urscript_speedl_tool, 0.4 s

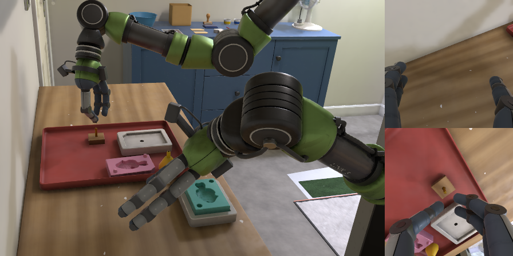R -215 448 983, 12 98 14, 24 -16 96, 15, tips 0 -17 145, 12 16 146, -12 16 146. L -47 365 519, -74 67 -9, 11 25 96, 126, tips 0 75 145, 12 -74 147, -12 -74 147. Base. Camera 532, 3 43 90, 100 -6 0

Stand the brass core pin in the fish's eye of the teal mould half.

speedl(in_tool([0.005, -0.011, 0.068, 0.00, 0.00, 0.00]), a=5) # right
rq_move(225) # right
set_thumb([0.000, 0.000, 0.000]) # right
set_index([0.000, 0.000, 0.000]) # right
set_middle([0.000, 0.000, 0.000]) # right
speedl(in_tool([0.000, 0.000, 0.000, 0.00, 0.00, 0.00]), a=5) # left
rq_move(0) # left
set_thumb([0.000, 0.000, 0.000]) # left
set_index([0.000, 0.000, 0.000]) # left
set_middle([0.000, 0.000, 0.000]) # left
set_base([0.000, 0.000, 0.000])
